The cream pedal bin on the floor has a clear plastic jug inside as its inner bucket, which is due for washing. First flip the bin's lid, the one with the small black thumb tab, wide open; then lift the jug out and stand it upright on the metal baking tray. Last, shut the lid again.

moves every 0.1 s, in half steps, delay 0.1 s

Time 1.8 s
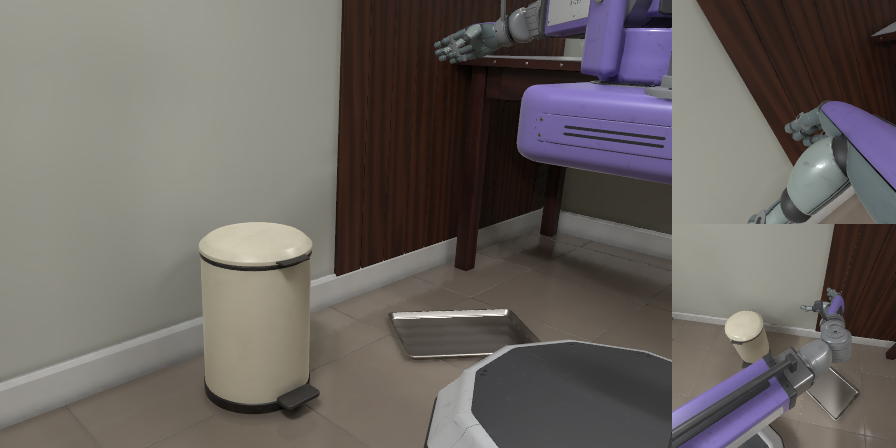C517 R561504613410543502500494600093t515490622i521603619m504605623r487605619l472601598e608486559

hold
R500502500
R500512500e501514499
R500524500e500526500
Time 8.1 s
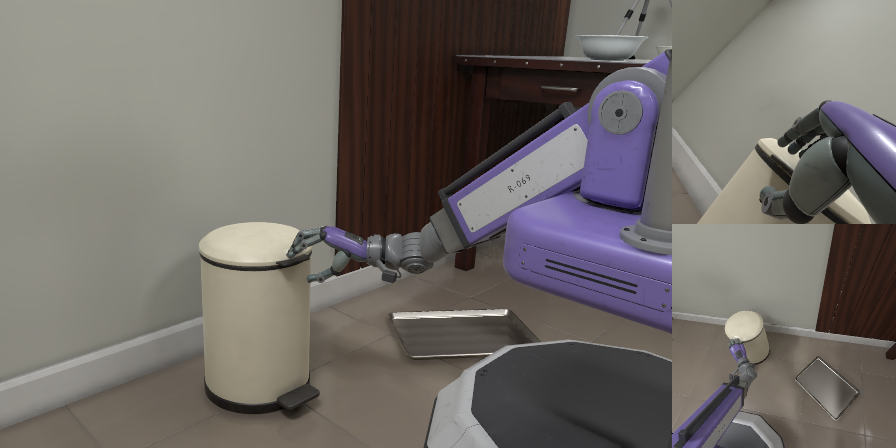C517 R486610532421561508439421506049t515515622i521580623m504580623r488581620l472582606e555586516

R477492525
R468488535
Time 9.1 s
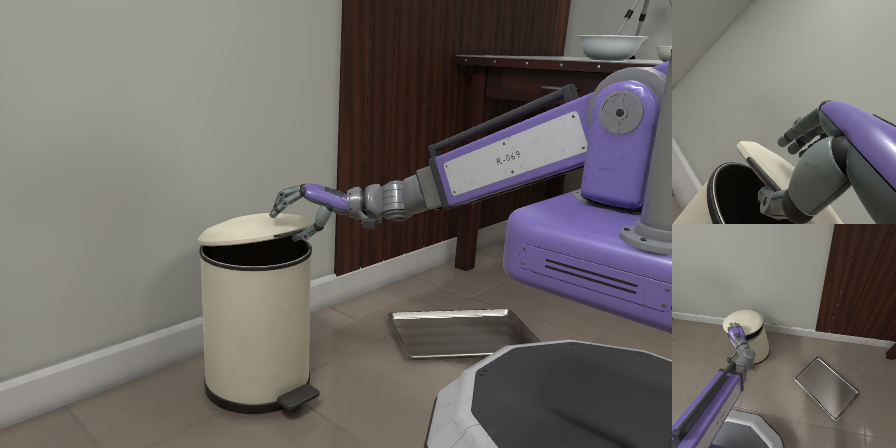C517 R476589542428570507431428507051t516514622i521580623m504580623r488581620l472582606e547563524

R459398541499516484500t498503500
R453408547497524483500
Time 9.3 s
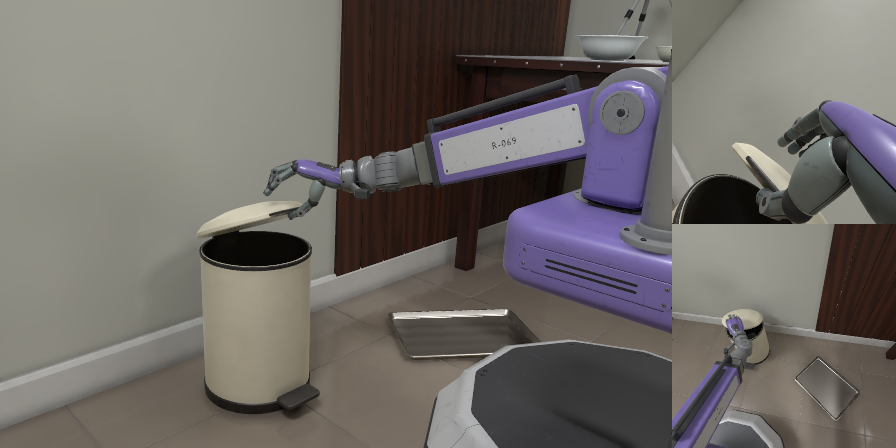C517 R473578546433574508427433509052t516513623i521580623m504580623r488581620l472582606e543552526

R448414550496530484500t498504499
R446424551496534487500t498504499
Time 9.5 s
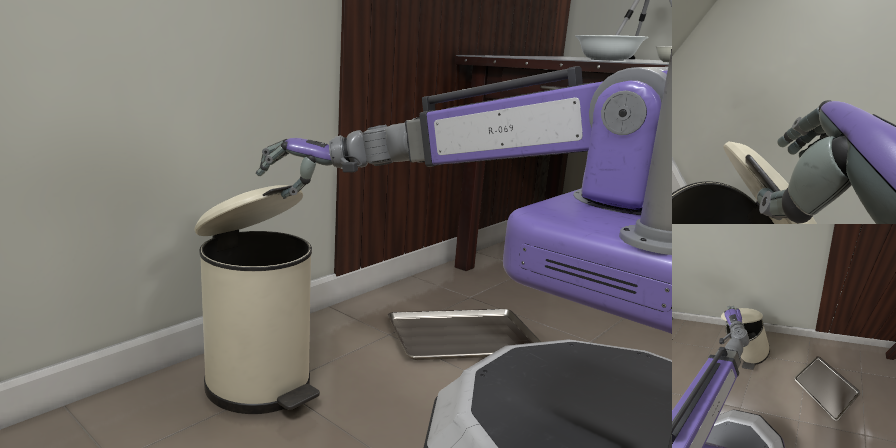C517 R468569551439578512423438515052t516513623i521580623m504580623r488581620l472582606e538542527

R445432552497536489500
R445442552497538489500
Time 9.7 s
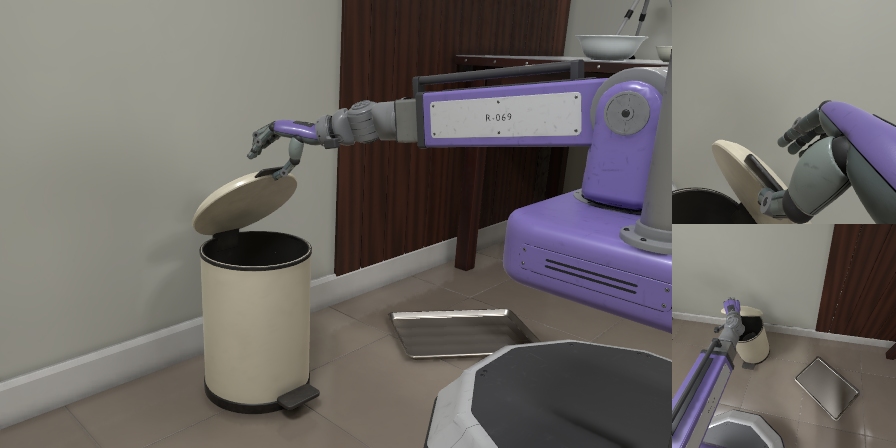C517 R463562556445582517422442525051t515514622i521580623m504580623r488581620l472582606e532534527

R442448555494538489500t499503500
R436454558494536489500
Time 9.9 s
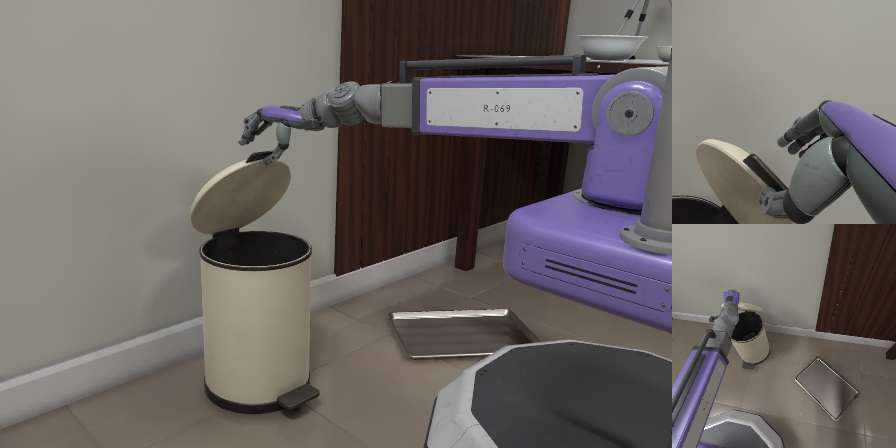C517 R458556562451584523424446536050t514515622i521580623m504580623r488581620l472582606e524527528

R434458564494536489500
R434466567494534489500t501502500
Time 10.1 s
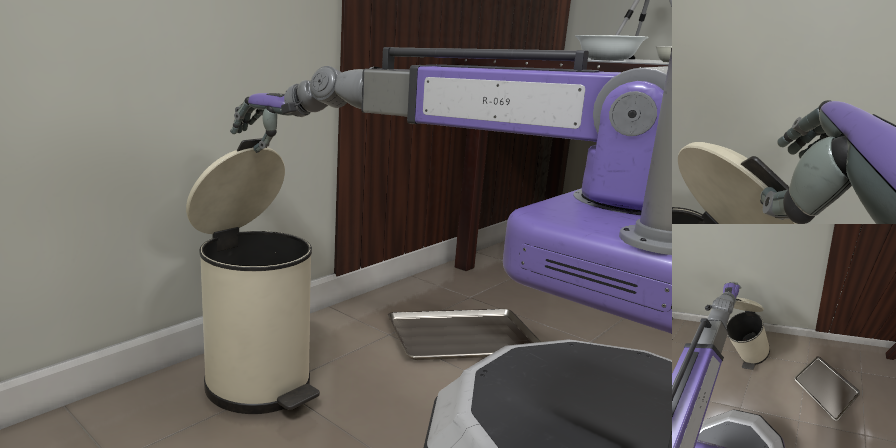C517 R452551568458587526427450546050t513515622i521580623m504580623r488581620l472582606e515521529

R435474568491528489500t502502500
R438484562492520492500
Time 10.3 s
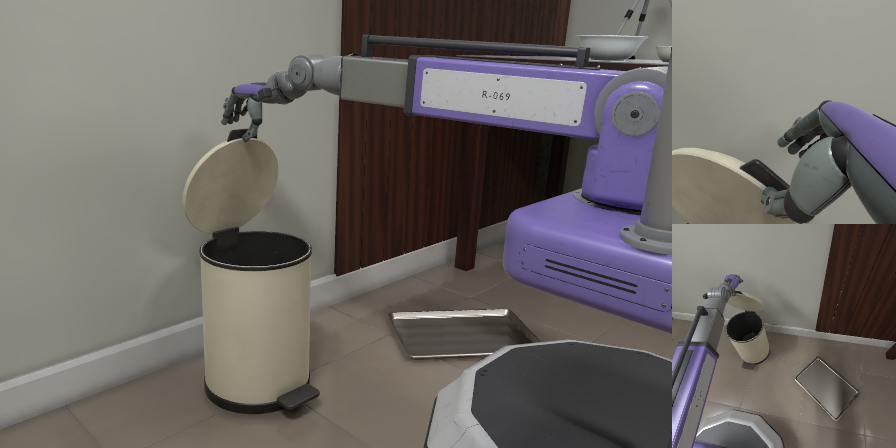C517 R445547574464589529431454556049t513516622i521580623m504580623r488581620l472582606e505516532

R446490554493514493500t502501500
R459494544497508494500t502501500
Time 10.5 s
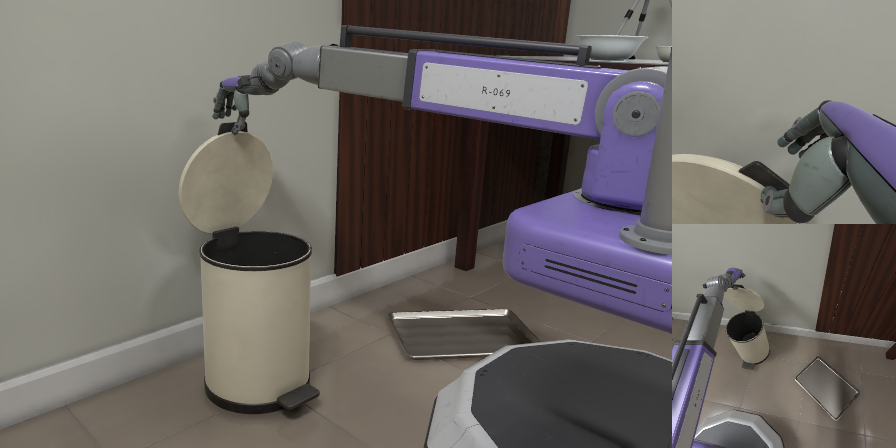C517 R439545581469591528434458562048t514516622i521580623m504580623r488581620l472582606e495512537

R468498535499504496500t502500500
R473498530499502499500
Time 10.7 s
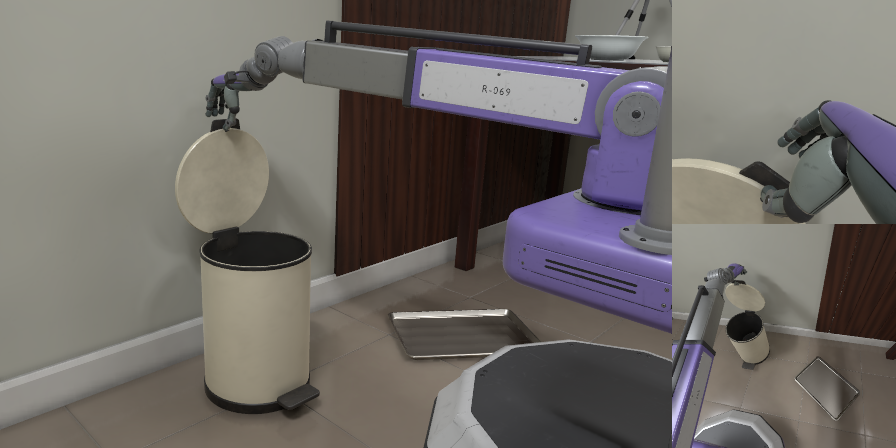C517 R434545585472592528435461565048t515517622i521580623m504580623r488581620l472582606e489511542

R477498525499502499500t501499500
R487496516
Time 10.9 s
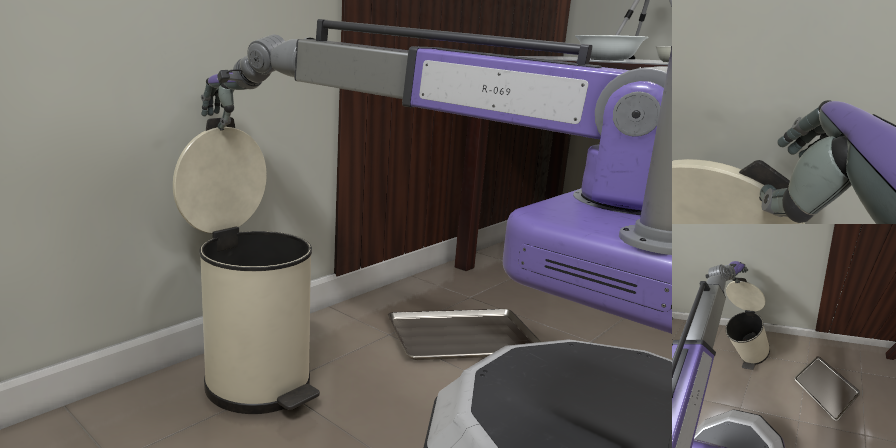C517 R431545588473592527435462566048t515517622i521580623m504580623r488581620l472582606e486510545

R496498507500500500500t500499500
Rt499499500
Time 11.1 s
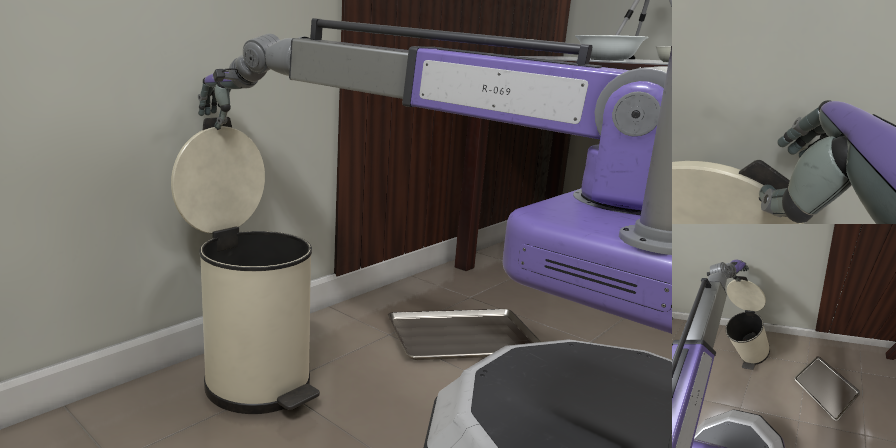C517 R429545590474593527435463566049t516516622i521580623m504580623r488581620l472582606e483510546

hold
R501496499
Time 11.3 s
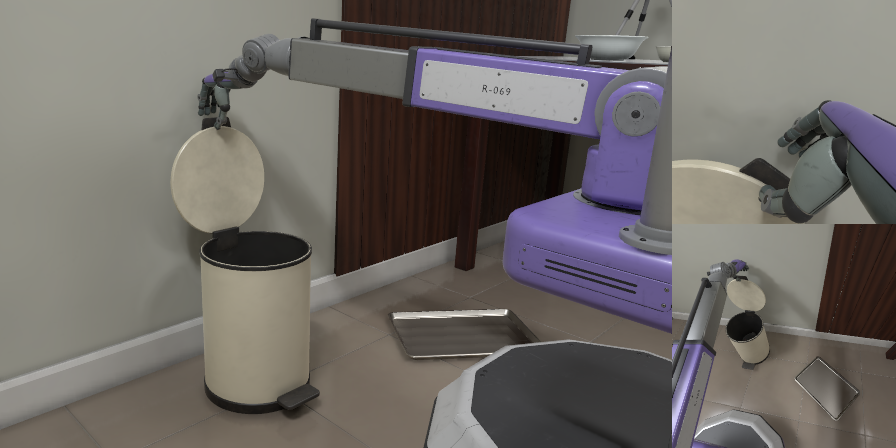C517 R429545591474593527435463566049t515516622i521580623m504580623r488581620l472582606e483510547

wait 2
R503496497
hold
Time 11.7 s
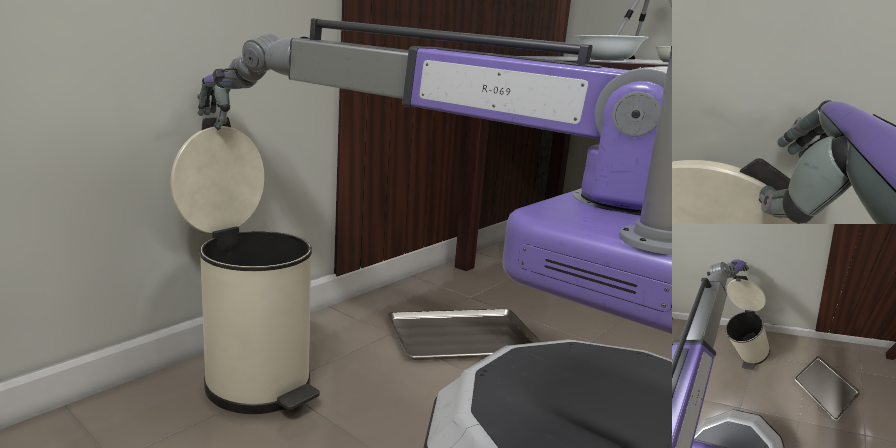C517 R429545590474593527435462566049t515516622i521580623m504580623r488581620l472582606e483510547

hold
R501496501
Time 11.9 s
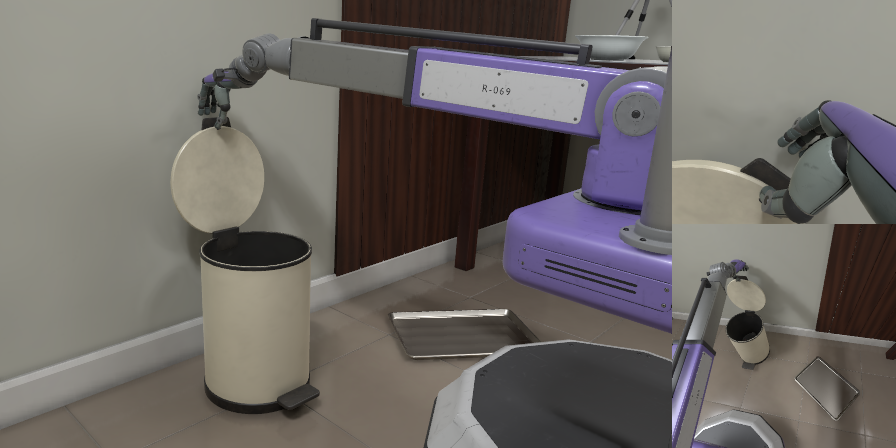C517 R429544590474593527435462566049t515516622i521580623m504580623r488581620l472582606e483510546

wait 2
R511482489t500495500i500504500m500504500r500504500l500504499
R524468476497502500500
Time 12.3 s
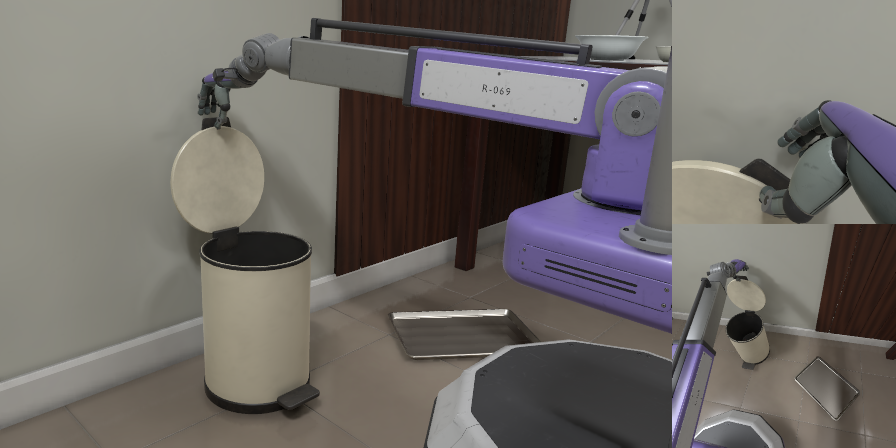C517 R429544590474593527435462566049t515516622i521580623m504580623r488581620l472582606e483510546

R541466459493510499500t500496500
R554480449487520496500
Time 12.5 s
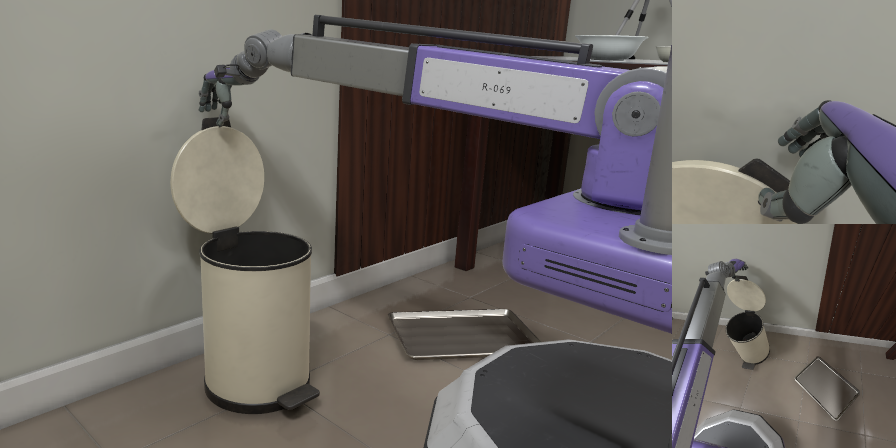C517 R431542588474593527435463567055t515512622i521582623m504583623r488584620l472585606e485507544

R558498442483530494500
R556512443482534493500
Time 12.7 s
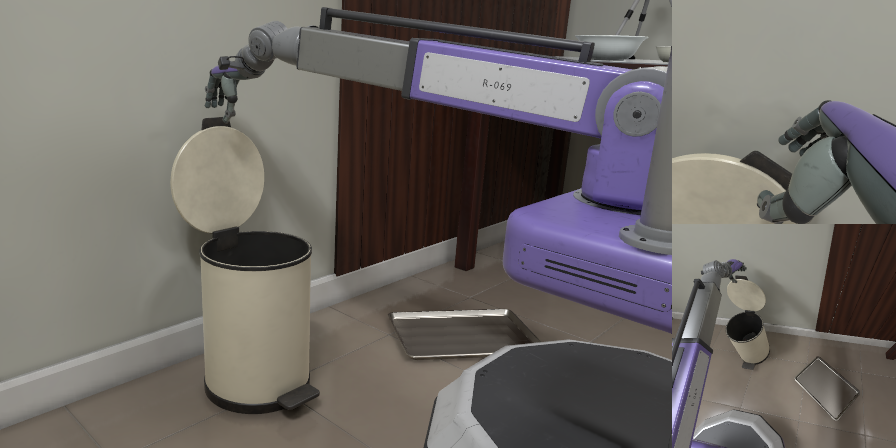C517 R436540583476594524439466572057t515511622i521583623m504584623r488585620l472586605e488504539

R551530455480536492500
R544546465480536492500
